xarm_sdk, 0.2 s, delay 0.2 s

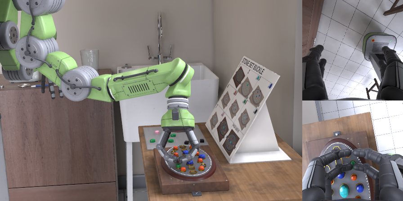R 302 -589 60, -24 -35 -91, -82 57 0, 2, tips 18 -10 131, 18 8 131, -18 8 131, -18 -8 131. L 277 426 87, 0 0 -100, 0 -100 0, 126, tips 18 74 147, 18 -74 147, -18 -74 147, -18 74 147. Base. Camera -367 -1688 541, 46 86 -23, 87 -48 -4
right.set_servo_cartesian([302.4, -588.7, 59.8, 180.0, -25.0, -124.6])
right.set_gripper_position(15)
right.move_thumb(18.4, -9.7, 130.9)
right.move_index(18.4, 8.5, 130.8)
right.move_middle(-18.4, 8.2, 130.9)
right.move_ring(-18.4, -7.9, 130.8)
left.set_servo_cartesian([277.3, 426.0, 86.8, -179.9, 0.1, 0.0])
left.set_gripper_position(850)
left.move_thumb(18.4, 74.0, 146.6)
left.move_index(18.4, -74.1, 146.5)
left.move_middle(-18.4, -74.1, 146.5)
left.move_ring(-18.4, 74.1, 146.5)
base.move(0.0, 0.0, 0.0)

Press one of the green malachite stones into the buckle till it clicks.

right.set_servo_cartesian([299.4, -590.8, 44.1, 180.0, -25.0, -124.6])
right.set_gripper_position(0)
right.move_thumb(18.4, -5.7, 128.7)
right.move_index(18.4, 1.8, 128.1)
right.move_middle(-18.4, 1.7, 128.2)
right.move_ring(-18.4, -2.1, 128.3)
left.set_servo_cartesian([276.8, 427.4, 86.4, -180.0, 0.1, 0.0])
